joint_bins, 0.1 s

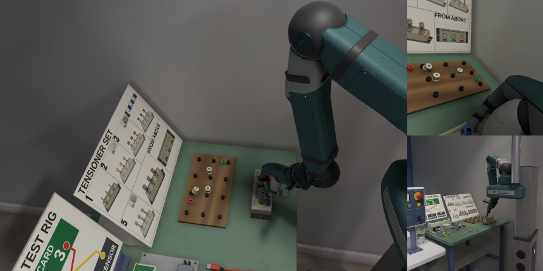R joints 44 63 137 -61 29, 347 -232 950, 29 13 -95, 40 -92 0, 2, tips 15 34 125, 16 59 125, 7 44 66. Torso joints 887. Camera 476 310 1824, 4 -66 -75, -100 1 -6

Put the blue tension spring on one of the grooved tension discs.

128 130 127 127 128 0 128 128 128 128 128 128 128 128 128 128
